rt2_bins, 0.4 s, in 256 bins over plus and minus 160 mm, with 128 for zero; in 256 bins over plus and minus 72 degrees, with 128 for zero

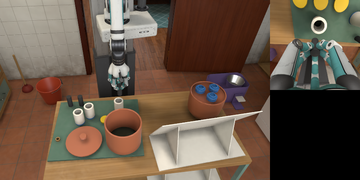R 393 -70 146, 0 0 -100, -87 -49 0, 18, tips 0 -18 145, 17 -5 146, 10 14 145, -10 14 146, -16 -5 146. Base. Camera 1265 -246 922, -71 21 -67, 28 96 1

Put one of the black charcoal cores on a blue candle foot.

0 151 201 145 128 128 147 214 128 128 128 128 128 128 128 128 128 128 128 128 128 128 128 128 128 128
